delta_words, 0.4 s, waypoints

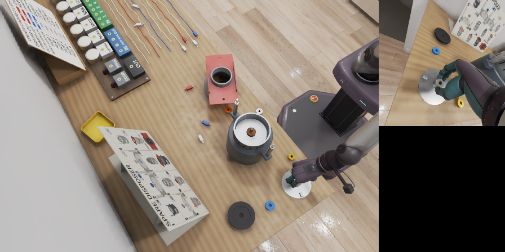R 354 1174 291, 1 100 0, -98 1 -21, 21, tips 15 28 124, 24 64 125, 7 64 126, -10 43 56, -22 42 51. Base. Camera 1207, -4 91 41, 100 5 0

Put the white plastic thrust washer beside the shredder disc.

R left 6 up 48 away 4 ccw 1 open 22t500489500i500512500m500513500r500498502l500498502 B500500500
